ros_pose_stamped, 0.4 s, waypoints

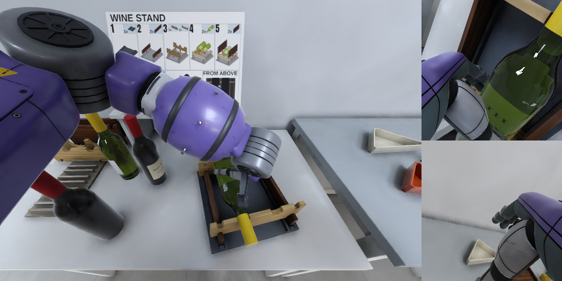R 387 -440 395, 32 -22 -92, 76 -52 39, 96, tips 15 -12 123, 21 106 124, 4 106 125, -13 107 122. L 426 -62 128, 43 53 -73, -20 85 50, 89, tips 14 5 124, 21 -101 126, 4 -98 126, -13 -98 122. Base. Head 0 43. Camera 172 0 511, 73 0 -68, 0 -100 0
right_pose: {position: {x: 0.3873, y: -0.4404, z: 0.3953}, orientation: {x: 0.867, y: 0.459, z: 0.092, w: 0.174}}
right_gripper: {position: 0.0960}
right_thumb: {thumb_x: 0.0150, thumb_y: -0.0120, thumb_z: 0.1231}
right_index: {index_x: 0.0211, index_y: 0.1056, index_z: 0.1242}
right_middle: {middle_x: 0.0040, middle_y: 0.1063, middle_z: 0.1253}
right_ring: {ring_x: -0.0125, ring_y: 0.1067, ring_z: 0.1216}
left_pose: {position: {x: 0.4257, y: -0.0622, z: 0.1277}, orientation: {x: -0.034, y: 0.930, z: 0.276, w: 0.239}}
left_gripper: {position: 0.0894}
left_thumb: {thumb_x: 0.0144, thumb_y: 0.0047, thumb_z: 0.1245}
left_index: {index_x: 0.0214, index_y: -0.1013, index_z: 0.1256}
left_middle: {middle_x: 0.0040, middle_y: -0.0982, middle_z: 0.1257}
left_ring: {ring_x: -0.0126, ring_y: -0.0985, ring_z: 0.1216}
base: {forward: 0.0000, left: 0.0000, turn_left: 0.000}
head: {pan: 0.001, tilt: 0.751}

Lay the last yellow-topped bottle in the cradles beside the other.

right_pose: {position: {x: 0.3872, y: -0.4406, z: 0.3954}, orientation: {x: 0.867, y: 0.459, z: 0.092, w: 0.174}}
left_pose: {position: {x: 0.4335, y: -0.0740, z: 0.1781}, orientation: {x: -0.057, y: 0.943, z: 0.256, w: 0.204}}
left_gripper: {position: 0.0956}
left_thumb: {thumb_x: 0.0147, thumb_y: 0.0127, thumb_z: 0.1224}
left_index: {index_x: 0.0214, index_y: -0.1050, index_z: 0.1244}
left_middle: {middle_x: 0.0040, middle_y: -0.1061, middle_z: 0.1247}
left_ring: {ring_x: -0.0126, ring_y: -0.1068, ring_z: 0.1216}
